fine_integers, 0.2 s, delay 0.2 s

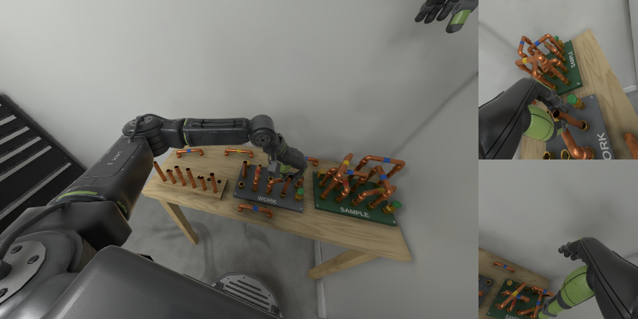R 551 -182 522, 0 0 -100, 100 -4 0, 96, tips 15 -12 123, 21 106 124, 4 106 125, -13 107 122, -28 104 102. L 457 -34 115, 2 -4 -100, -33 94 -4, 7, tips 15 -35 124, 24 -57 125, 7 -57 125, -10 -43 56, -22 -42 50. Base. Camera 99 25 560, 64 22 -74, 32 -95 0
55141,-18191,52190,-22609,-21785,75,9600,1496,-1203,12307,2111,10564,12424,395,10633,12532,-1254,10668,12163,-2815,10436,10223,45686,-3365,11459,-5288,30863,-587,709,1529,-3456,12372,2393,-5657,12542,651,-5674,12464,-1014,-4302,5588,-2196,-4210,5048,0,0,0

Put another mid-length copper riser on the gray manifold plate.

55136,-18201,52194,-22616,-21791,88,9600,1492,-1200,12307,2113,10562,12425,393,10631,12533,-1256,10666,12164,-2816,10434,10224,45388,-3271,10708,-5284,30857,-713,0,1725,-4952,11874,2187,-4768,12222,610,-5010,12171,-1026,-4322,5589,-2153,-4213,5032,5,-2,-2
